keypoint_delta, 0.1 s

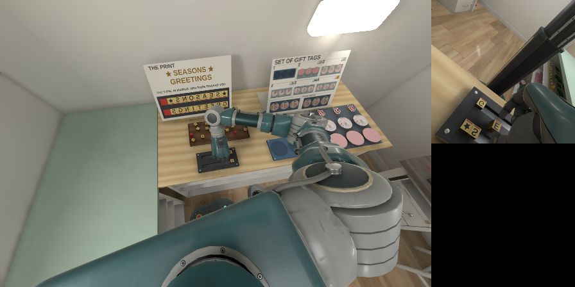R 37 664 255, 1 100 1, 22 1 -98, 12, tips 15 27 124, 16 65 125, 6 43 74, -10 40 66, -21 39 59. Base. Head -20 64. Camera 1520, 0 90 44, 100 0 0

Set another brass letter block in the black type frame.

R501511499500501496498501505t500503500i500496500m500500500r500500500l500500499
